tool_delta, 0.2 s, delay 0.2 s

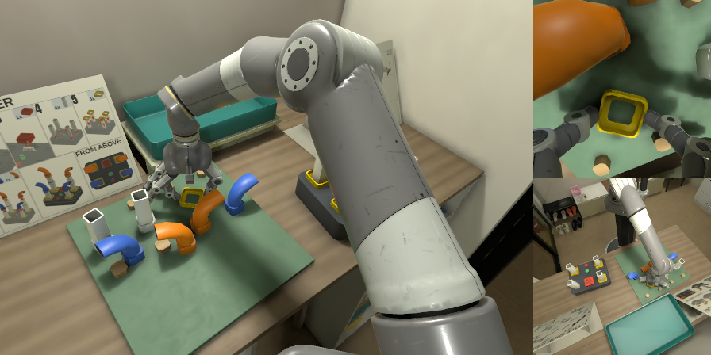R -146 669 633, 0 100 0, -99 0 -16, 57, tips 0 -42 176, 30 114 165, 0 38 178, -30 115 165. Camera 706, 5 69 73, 100 -8 0

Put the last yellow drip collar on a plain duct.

R500500488500500500485t500506499i500487508m500491498r500491506
